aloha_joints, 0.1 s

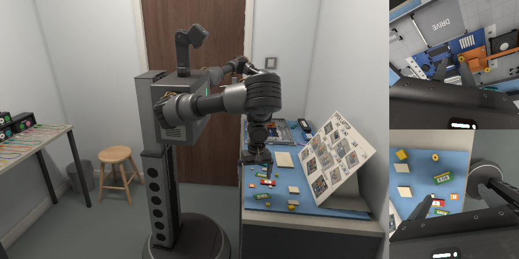R joints 112 23 -125 131 -58 0 -99, 396 -187 904, 0 0 -100, -93 -36 0, 110. L joints 110 67 -126 107 -71 2 -80, 437 493 878, 1 0 -100, 47 88 0, 31. Torso joints 709. Base. Camera 414 -1078 1509, -26 88 -40, 96 27 -4
[1.924, 1.165, -2.198, 1.861, -1.238, 0.043, -1.397, 0.28, 1.961, 0.405, -2.177, 2.294, -1.006, -0.004, -1.735, 1.00, 0.709, 0.000, 0.000, 0.000]

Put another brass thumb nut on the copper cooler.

[1.931, 1.066, -2.208, 1.954, -1.209, 0.039, -1.209, 0.28, 1.970, 0.408, -2.174, 2.297, -1.007, 0.005, -1.734, 1.00, 0.705, 0.000, 0.000, 0.000]
